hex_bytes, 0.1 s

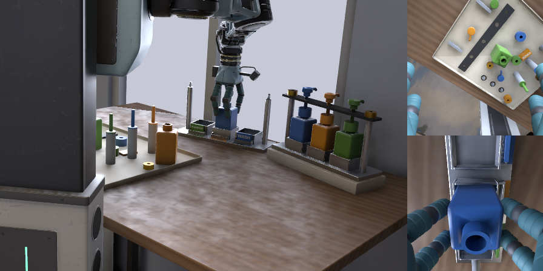R 90 387 1624, 0 100 0, -47 0 -88, 44, tips 19 -29 130, 19 31 131, -19 31 131, -19 -30 131. L -359 116 1524, 0 100 0, 100 0 -9, 112, tips 19 66 131, 19 -66 131, -19 -66 131, -19 66 131. Base. Camera 478, 2 28 96, 100 -6 0

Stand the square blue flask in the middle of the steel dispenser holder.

800800800800800800BCC800800800800800800800800800800800800800800800800800800000800800800800800800800800800800800800800800800
